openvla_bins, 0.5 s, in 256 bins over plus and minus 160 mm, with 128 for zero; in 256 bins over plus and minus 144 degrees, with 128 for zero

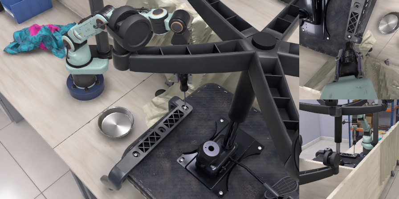R 104 -66 920, 13 68 73, -96 -8 25, 29. Camera 1828, 0 -61 -79

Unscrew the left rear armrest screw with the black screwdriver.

128 128 128 135 166 168 55
